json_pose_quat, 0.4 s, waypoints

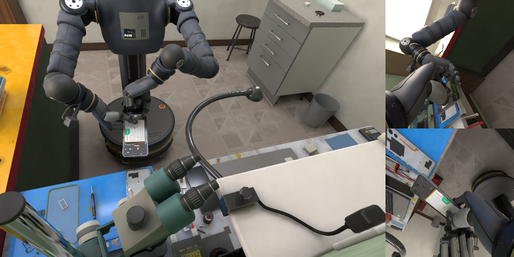R 609 -78 890, 7 99 -14, -4 -14 -99, 1, tips 18 53 119, 23 68 128, 3 69 123, -17 66 125, -30 65 111. L 584 -71 895, 35 -12 -93, 13 99 -7, 23, tips 14 -23 126, 21 -76 127, 6 -44 74, -10 -40 66, -21 -39 60. Camera 1109 -124 1427, -59 31 -74, 31 94 14
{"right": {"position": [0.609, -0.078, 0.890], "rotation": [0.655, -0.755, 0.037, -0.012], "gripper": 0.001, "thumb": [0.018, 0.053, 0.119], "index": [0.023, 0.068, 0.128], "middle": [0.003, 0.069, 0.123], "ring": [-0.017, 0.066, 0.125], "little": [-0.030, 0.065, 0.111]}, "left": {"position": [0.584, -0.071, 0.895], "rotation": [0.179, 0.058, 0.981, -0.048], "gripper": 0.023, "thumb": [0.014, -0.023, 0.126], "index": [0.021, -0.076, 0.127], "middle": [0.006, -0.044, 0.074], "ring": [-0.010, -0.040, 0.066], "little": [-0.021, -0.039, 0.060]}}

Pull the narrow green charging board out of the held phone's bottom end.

{"right": {"position": [0.609, -0.079, 0.892], "rotation": [0.655, -0.755, 0.038, -0.011], "gripper": 0.000, "thumb": [0.021, 0.073, 0.106], "index": [0.020, 0.046, 0.122], "middle": [0.006, 0.068, 0.128], "ring": [-0.006, 0.073, 0.119], "little": [-0.031, 0.064, 0.110]}, "left": {"position": [0.584, -0.070, 0.890], "rotation": [0.180, 0.063, 0.981, -0.043], "gripper": 0.008, "thumb": [0.017, -0.029, 0.125], "index": [0.021, -0.066, 0.126], "middle": [0.006, -0.043, 0.074]}}
